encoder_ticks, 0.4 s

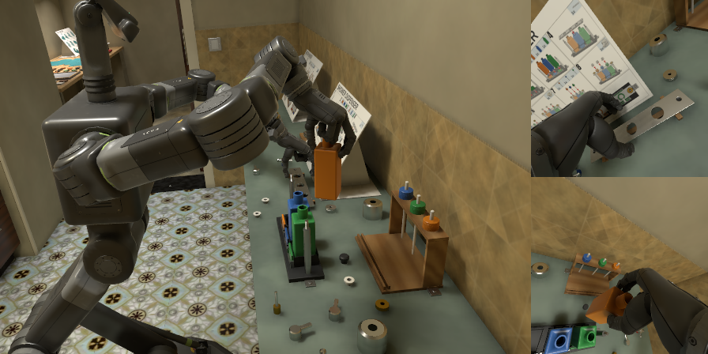R joints 115 30 -90 103 -106 101 -87, 501 -121 1116, 0 0 -100, 90 -44 0, 45, tips 15 15 124, 24 75 125, 6 75 125, -10 42 56, -22 42 51. L joints 87 63 -98 115 48 -59 66, 490 265 882, 1 0 -100, -100 0 -1, 67, tips 15 -6 125, 24 -88 125, 6 -88 125, -10 -40 66, -22 -40 59. Torso joints 278. Base. Camera 315 -964 1470, 5 90 -43, 99 -8 -7
3360,2393,1027,3214,843,3201,1063,45,15,15,124,24,75,125,6,75,125,-10,42,56,-22,42,51,3040,2766,933,3361,2590,1372,2794,67,15,-6,125,24,-88,125,6,-88,125,-10,-40,66,-22,-40,59,278,0,0,2048

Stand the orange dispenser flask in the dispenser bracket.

3437,2279,1028,3195,931,3177,1068,30,16,38,120,23,63,123,6,63,122,-11,42,56,-21,41,52,3041,2766,933,3362,2591,1371,2794,67,15,-6,124,24,-88,125,6,-88,125,-10,-40,66,-21,-40,59,277,0,0,2048
